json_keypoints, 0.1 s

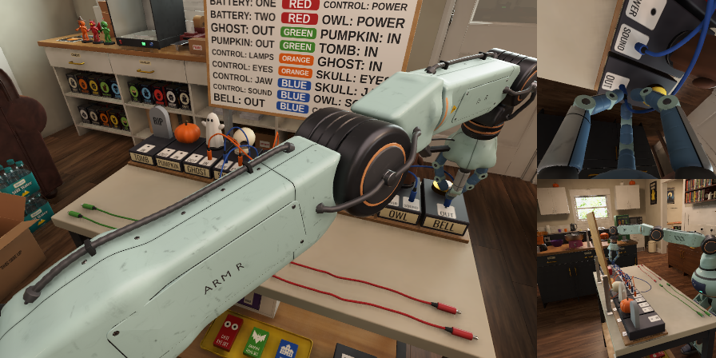R 597 -399 101, 17 -2 -99, 98 -13 17, 13, tips 0 -14 147, 13 7 147, -13 8 147. Base. Camera -41 -224 491, 77 30 -56, 36 -93 0
{"arm": {"points": [576.9, -396.7, 218.8, 581.2, -396.6, 97.7, 613.7, -400.8, 103.4], "thumb": [0.0, -13.6, 147.0], "index": [13.3, 7.5, 146.8], "middle": [-13.1, 7.5, 146.7]}, "base": [0.0, 0.0, 0.000]}

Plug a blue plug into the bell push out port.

{"arm": {"points": [576.4, -397.2, 217.3, 585.8, -397.7, 97.2, 608.1, -400.5, 101.1], "thumb": [0.0, -7.7, 147.0], "index": [8.4, 4.5, 146.8], "middle": [-8.1, 4.5, 146.7]}, "base": [0.1, -0.1, 0.000]}
